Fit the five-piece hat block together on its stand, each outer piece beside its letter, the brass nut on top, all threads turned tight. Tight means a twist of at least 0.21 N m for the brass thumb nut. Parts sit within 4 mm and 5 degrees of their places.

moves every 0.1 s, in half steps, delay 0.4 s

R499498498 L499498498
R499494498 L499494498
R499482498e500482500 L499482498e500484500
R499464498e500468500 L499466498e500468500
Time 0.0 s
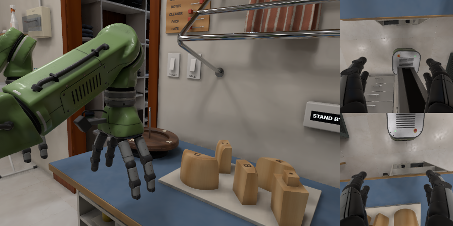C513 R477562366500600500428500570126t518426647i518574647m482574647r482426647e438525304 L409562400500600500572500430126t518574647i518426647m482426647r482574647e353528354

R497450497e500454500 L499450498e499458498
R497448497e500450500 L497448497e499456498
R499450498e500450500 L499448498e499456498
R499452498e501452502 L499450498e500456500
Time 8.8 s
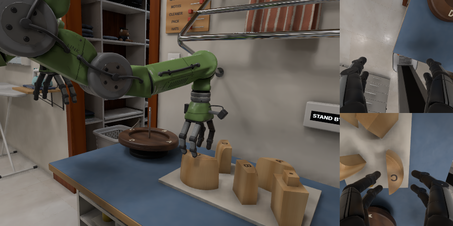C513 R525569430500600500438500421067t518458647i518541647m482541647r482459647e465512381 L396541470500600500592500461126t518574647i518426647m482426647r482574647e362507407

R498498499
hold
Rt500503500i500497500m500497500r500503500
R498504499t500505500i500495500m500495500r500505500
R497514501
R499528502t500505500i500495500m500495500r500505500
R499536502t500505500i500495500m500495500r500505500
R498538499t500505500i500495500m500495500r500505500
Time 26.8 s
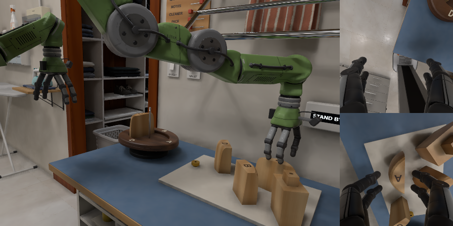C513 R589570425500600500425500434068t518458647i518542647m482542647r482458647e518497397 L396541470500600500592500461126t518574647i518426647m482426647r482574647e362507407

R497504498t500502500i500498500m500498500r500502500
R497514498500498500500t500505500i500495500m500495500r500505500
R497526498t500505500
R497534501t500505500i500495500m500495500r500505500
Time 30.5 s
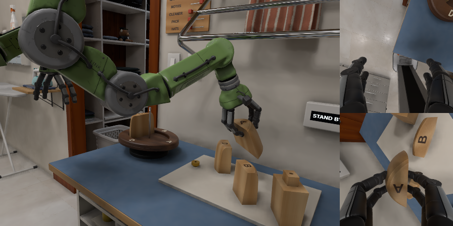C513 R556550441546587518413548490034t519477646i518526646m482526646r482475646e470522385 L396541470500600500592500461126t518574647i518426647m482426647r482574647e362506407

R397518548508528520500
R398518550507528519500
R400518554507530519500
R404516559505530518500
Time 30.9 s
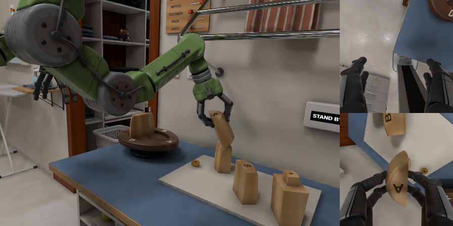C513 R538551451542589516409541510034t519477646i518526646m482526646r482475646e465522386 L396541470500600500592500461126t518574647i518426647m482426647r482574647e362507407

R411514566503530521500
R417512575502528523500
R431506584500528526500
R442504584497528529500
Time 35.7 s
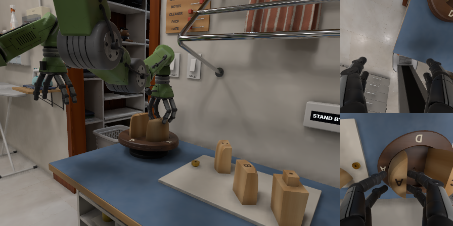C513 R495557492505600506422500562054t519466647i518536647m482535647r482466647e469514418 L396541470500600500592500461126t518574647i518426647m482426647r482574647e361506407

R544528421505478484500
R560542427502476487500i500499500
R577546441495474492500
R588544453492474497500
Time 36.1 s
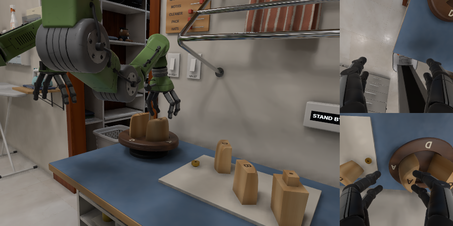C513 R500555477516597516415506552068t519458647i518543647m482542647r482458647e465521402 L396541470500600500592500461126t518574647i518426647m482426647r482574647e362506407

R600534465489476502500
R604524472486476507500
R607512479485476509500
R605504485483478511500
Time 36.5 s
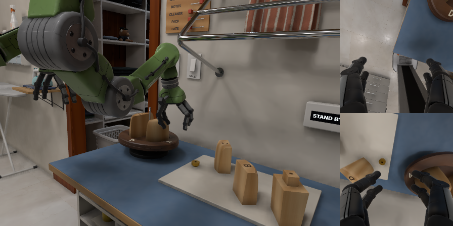C513 R514563467518597517408510538068t519458647i518542647m482542647r482458647e466525393 L396541470500600500592500461126t518574647i518426647m482426647r482574647e362507407

R599500488486482510500
R585496491487484508500
R565500492490486508500
R548502496493490507500
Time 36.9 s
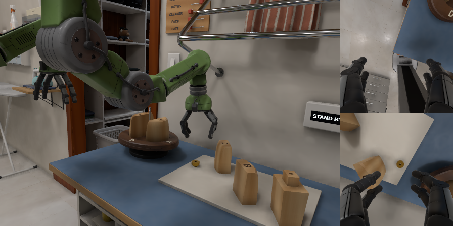C513 R539567463507599507402505519068t519458647i518542647m482542647r482458647e480520401 L396541470500600500592500461126t518574647i518426647m482426647r482574647e362507407

R529506495495494504500
R517506497497496501500
R506506499
R502502501
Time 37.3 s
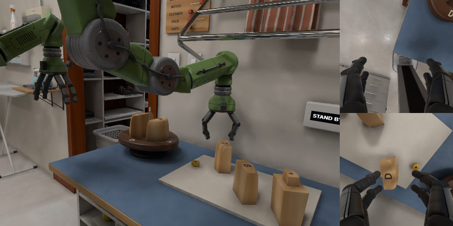C513 R551568461500600502400500510068t519458647i518542647m482542647r482458647e494511408 L396541470500600500592500461126t518574647i518426647m482426647r482574647e361507407

R498502499
hold
hold
hold
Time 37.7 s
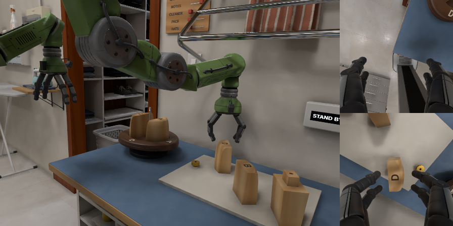C513 R554570461499600500400499508068t519458647i518542647m482542647r482458647e496510410 L396541470500600500592500461126t518574647i518426647m482426647r482574647e361507407

hold
hold
R497496501
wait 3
R497504498t500505500i500495500m500495500r500505500
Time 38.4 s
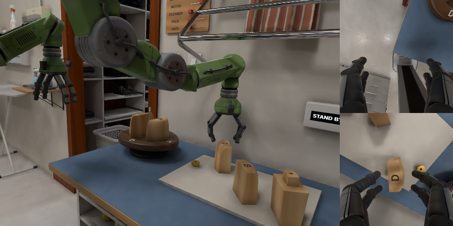C513 R553570461500600500400500508068t519458647i518542647m482542647r482458647e496510410 L396541470500600500592500461126t518574647i518426647m482426647r482574647e362507407

R497514498
R497528498t500505500i500495500m500495500r500505500
R497536501t500505500i500495500m500495500r500505500
R497536498t500505500i500495500m500495500r500505500
R497530498t500505500i500495500m500495500r500505500
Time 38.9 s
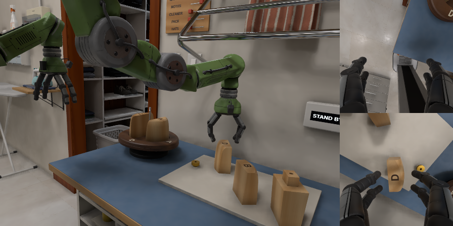C513 R553572461500600500400500508060t519462647i518538647m482538647r482462647e496510409 L396541470500600500592500461126t518574647i518426647m482426647r482574647e362507407

R498520499t500505500i500495500m500495500r500505500
R498514499t500505500i500495500m500495500r500505500
Rt500505500i500495500m500495500r500505500
R497502498t499500500i500495500m500495500r500505500
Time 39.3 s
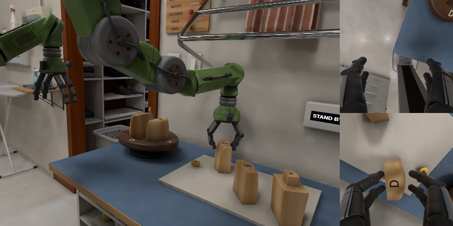C513 R553579461500600500400500508049t519468647i518533647m482533647r482467647e496512410 L396541470500600500592500461126t518574647i518426647m482426647r482574647e362507407

Ri500495500m500494500r500501500
Ri500494500m500499500
Ri500495500
Ri500495500
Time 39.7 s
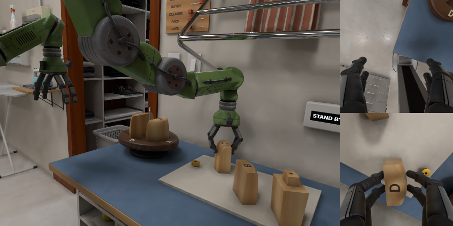C513 R553581461500600500400500508041t518470647i518527647m482529647r482471647e496513410 L396541470500600500592500461126t518574647i518426647m482426647r482574647e361507407

Rt500506499i500492498m500490498r500509498
Rt500519494i500475490m500473490r500526491
Rt500529489i500462480m500459481r500540482
Rt500531487i500458477m500457478r500544479
R498496499i500459477r500543479
R494484498
R488468497500498500500
R466454490500492500500m500457478r500542480
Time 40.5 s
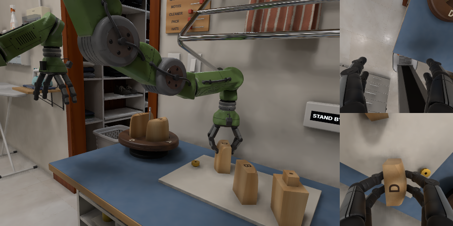C513 R553581461500600500400500508033t518473646i518522646m482527646r482473646e496513410 L396541470500600500592500461126t518574647i518426647m482426647r482574647e362507407

R442450483500486500500
R415458476500482500500
R399466475500478500500
R390474474499476502500
R388476477499474502500
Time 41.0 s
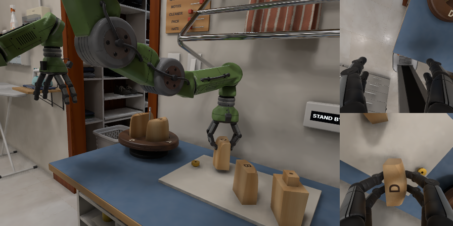C513 R547574460500600500400500503033t518473646i518522646m482527646r482473646e491514406 L397541470500600500592500461126t518574647i518426647m482426647r482574647e361506407

R387478479499474502500
R388476484499474502500
R390468493499472502500
R394462502498472503500
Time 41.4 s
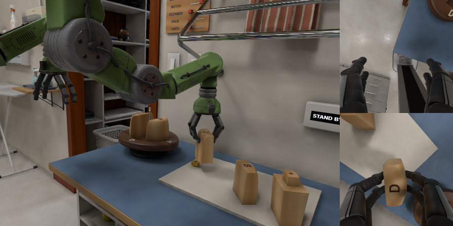C513 R529568455500600501401501489033t518473646i518522646m482527646r482473646e476519397 L396541470500600500592500461126t518574647i518426647m482426647r482574647e362506407

R399452515498472503500
R405444529499472502500
R415438542499472502500
R423434555499472502500
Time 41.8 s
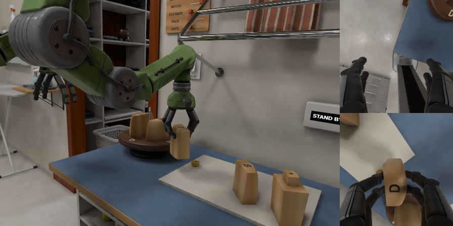C513 R506563452501600501405501470033t518473646i518522646m482527646r482473646e464518388 L396541470500600500592500461126t518574647i518426647m482426647r482574647e362506407

R435432567499472502500
R444436575499472502500
R452444584502472501500e501442572 Le500502500
R461454592502474501500
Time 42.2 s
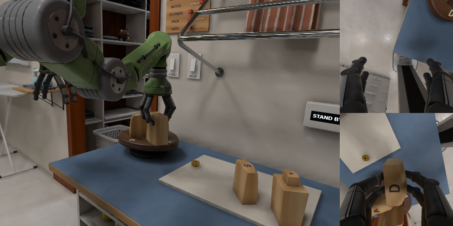C513 R487551459500600500412500452033t518473646i518522646m482527646r482473646e461511392 L396541470500600500592500461126t518574647i518426647m482426647r482574647e362506407

R474470591502478501500
R483486584502480501500
R490496567504484501500
R496502550504490501500
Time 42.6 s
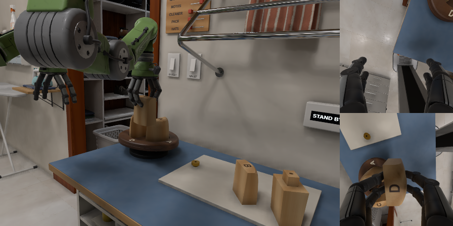C513 R476540476500600499424499435033t518473646i518522646m482527646r482473646e461500407 L396541470500600500592500461126t518574647i518426647m482426647r482574647e362507407

R499508531503494499500
R500510519503496499500
R500508507
R502504501
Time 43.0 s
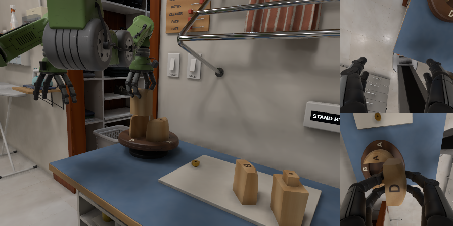C513 R473538493499600499434499425033t518473646i518522646m482527646r482473646e462496420 L396541471500600500592500461126t518574647i518426647m482426647r482574647e362507407

hold
R499500497
hold
hold
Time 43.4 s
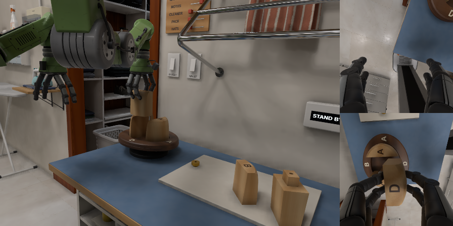C513 R473540496500600499435499424033t518473646i518522646m482527646r482473646e462497423 L396541470500600500592500461126t518574647i518426647m482426647r482574647e361507407

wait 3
R502498497
hold
hold
R499496497
hold
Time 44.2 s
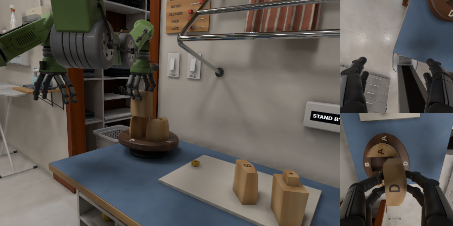C513 R473540496500600500435500424033t518473646i518522646m482527646r482473646e462498423 L396541470500600500592500461126t518574647i518426647m482426647r482574647e362507407

hold
R498504499
R498514499502498501500
R498520499
R501524498
R501526498
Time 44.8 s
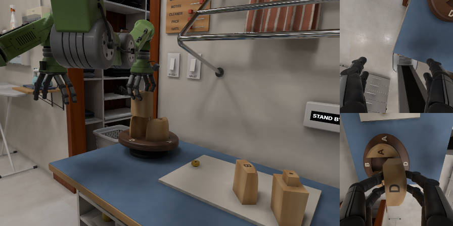C513 R473540496500600500435500424033t518473646i518522646m482527646r482473646e462498423 L396541470500600500592500461126t518574647i518426647m482426647r482574647e362507407

R499532497
R499540497
R499548497
R499552497
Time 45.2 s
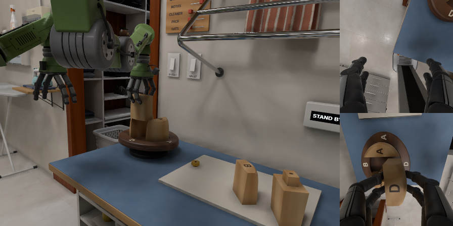C513 R473546497499600500436500424033t518473646i518522646m482527646r482473646e462501422 L396541470500600500592500461126t518574647i518426647m482426647r482574647e362507407

R499552497
R499544497
R499532497
R499522497
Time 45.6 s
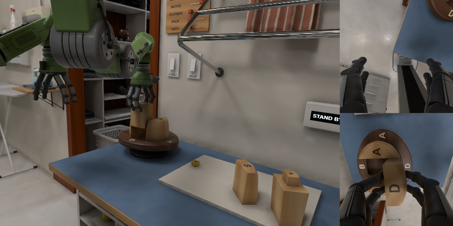C513 R473556497499600500436500424033t518473646i518522646m482527646r482473646e462507421 L396541470500600500592500461126t518574647i518426647m482426647r482574647e362507407

R499518497
R499516497
R499514497
R499510497
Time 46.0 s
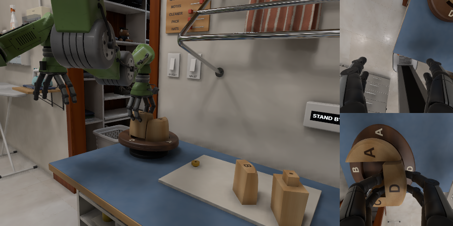C513 R473564497499600500436500424033t518473646i518522646m482527646r482473646e462510420 L396541470500600500592500461126t518574647i518426647m482426647r482574647e362507407

R499506497
hold
hold
Rt501523492i500468486m500466486r500533487
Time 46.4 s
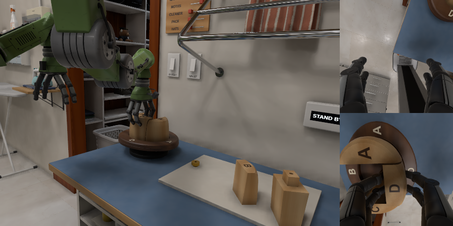C513 R473568497499600500436500424033t518473646i518522646m482527646r482473646e462512420 L396541470500600500592500461126t518574647i518426647m482426647r482574647e362507407

Rt500508498i500488497m500488497r500512497
R499496497t500499500i500501500m500501500r500500501
R499492497t500499500m500501500r500499500
R499484497500500500500t500499500i500501500m500501500r500499500
R496470495t500498500i500501500m500501500r500498500
R492444487t500494500i500507500m500506500r500495500
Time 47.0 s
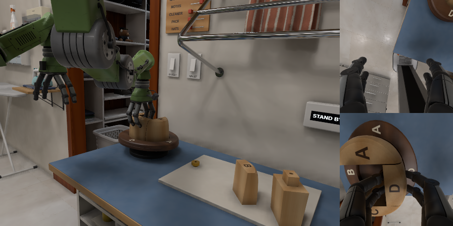C513 R473568497499600500436500424036t518472646i518523647m482528647r482471646e462512420 L396541470500600500592500461126t518574647i518426647m482426647r482574647e362507407

R489422476t500487500i500515500m500511500r500488500
R493424460500504500500t500487500i500516500m500512500r500486499
R501444443498508499500t500493500r500492500
R519468424497512501500
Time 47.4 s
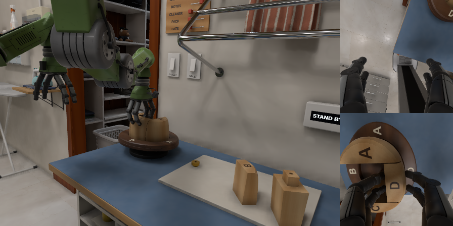C513 R472562496499600500436500424042t518468646i518526647m482530647r482468647e462510420 L396541470500600500592500461126t518574647i518426647m482426647r482574647e362507407

R533486409497516501500
R546500401497520501500r500501500
R554508399497520501500
R563514403497520501500
